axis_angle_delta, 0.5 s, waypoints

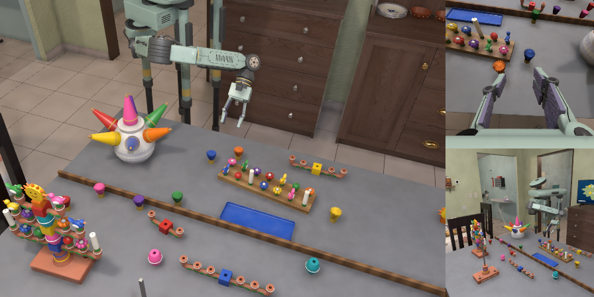R 275 548 124, 69 20 -69, 37 -93 9, 53. Base. Camera 1292 1284 1085, -60 -45 -66, -63 78 3

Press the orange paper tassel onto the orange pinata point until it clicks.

position: 0.4 6.7 -4.9; rotation: 0.61 -0.67 -0.42 14.2
base: 0.0 0.0 0.0
